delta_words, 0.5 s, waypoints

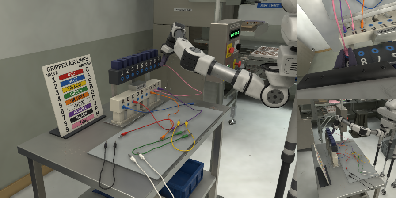R 84 394 1622, -34 91 23, -54 1 -84, 12. Base. Camera 652, 0 35 93, 100 0 0

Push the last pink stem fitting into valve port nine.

R left 12 down 1 away 6 tipleft 1 close 12 B500500500
